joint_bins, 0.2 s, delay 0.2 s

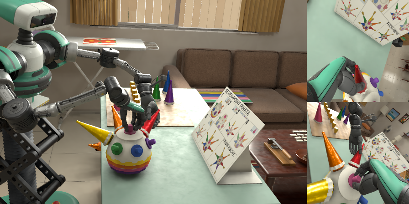R joints 75 38 -51 80 85 -77 -28, 596 -141 188, 0 0 -100, 47 88 0, 16, tips 15 31 125, 21 63 125, 4 61 126, -12 57 121, -28 59 109. L joints 86 34 -84 79 90 -45 124, 647 1 160, 18 -94 -27, -43 -33 84, 28, tips 16 -23 125, 22 -63 125, 4 -67 125, -13 -59 121, -28 -61 109. Torso joints 239. Base. Camera 977 -1318 801, -22 90 -37, 96 27 7

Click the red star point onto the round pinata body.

126 134 125 145 107 136 172 71 128 123 129 128 133 128 128 134 128 128 132 128 128 133 128 126 134 132 130 134 126 120 97 127 131 127 128 124 128 128 125 128 128 122 128 128 123 128 128 128 128 128
